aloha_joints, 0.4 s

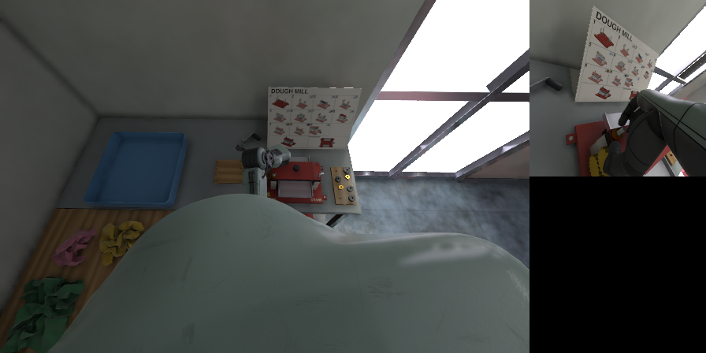R joints 18 -1 113 -28 -83 45, 506 -221 918, 5 -3 -100, 40 -91 5, 20, tips 22 27 128, 23 82 130, 8 52 87, -13 50 75. Torso joints 739. Base. Camera 89 -22 1699, 43 -15 -89, -34 -94 0
[0.306, -0.010, 1.969, -0.485, -1.451, 0.790, 0.18, 0.022, 0.027, 0.128, 0.023, 0.082, 0.130, 0.008, 0.052, 0.087, -0.013, 0.050, 0.075, 0.739, 0.000, 0.000, 0.000]

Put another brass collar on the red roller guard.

[0.320, 0.019, 2.037, -0.487, -1.542, 0.754, 0.17, 0.022, 0.029, 0.128, 0.023, 0.082, 0.130, 0.008, 0.053, 0.090, -0.013, 0.048, 0.079, 0.739, 0.000, 0.000, 0.000]
